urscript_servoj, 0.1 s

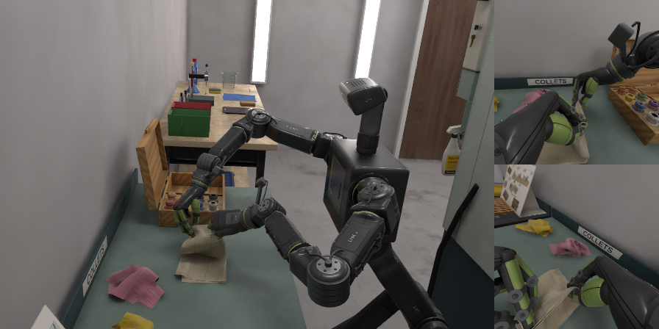R joints 105 20 -115 83 -74 30 -140, 550 49 104, -22 36 -91, 89 46 -3, 0, tips 16 39 126, 26 49 125, 7 52 126, -10 43 56, -22 42 51. L joints 68 55 -75 131 -147 54 -74, 464 69 129, 17 -65 -74, -99 -12 -13, 0, tips 15 -38 125, 26 -49 125, 6 -51 125, -10 -43 56, -22 -42 51. Torso joints 397. Base. Camera 484 1286 792, -7 -93 -35, -100 5 7
servoj([1.8252, 0.3434, -2.0125, 1.4526, -1.2959, 0.5233, -2.4417]) # right
rq_move(255) # right
set_thumb([0.016, 0.039, 0.126]) # right
set_index([0.026, 0.049, 0.125]) # right
set_middle([0.007, 0.052, 0.126]) # right
set_ring([-0.010, 0.043, 0.056]) # right
set_little([-0.022, 0.042, 0.051]) # right
servoj([1.1883, 0.9663, -1.3100, 2.2910, -2.5608, 0.9436, -1.2924]) # left
rq_move(255) # left
set_thumb([0.015, -0.038, 0.125]) # left
set_index([0.026, -0.049, 0.125]) # left
set_middle([0.006, -0.051, 0.125]) # left
set_ring([-0.010, -0.043, 0.056]) # left
set_little([-0.022, -0.042, 0.051]) # left
set_torso([0.397])
set_base([0.000, 0.000, 0.0000])

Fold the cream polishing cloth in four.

servoj([1.7884, 0.3044, -1.9628, 1.3907, -1.2607, 0.5818, -2.5817]) # right
set_thumb([0.019, 0.076, 0.107]) # right
set_index([0.019, 0.034, 0.118]) # right
set_middle([0.004, 0.035, 0.116]) # right
servoj([1.1532, 1.0101, -1.3069, 2.3022, -2.5862, 0.8931, -1.2844]) # left
set_thumb([0.019, -0.072, 0.107]) # left
set_index([0.018, -0.034, 0.118]) # left
set_middle([0.005, -0.035, 0.116]) # left
set_ring([-0.010, -0.043, 0.055]) # left
set_little([-0.021, -0.042, 0.051]) # left
set_base([0.000, 0.000, 0.0001])
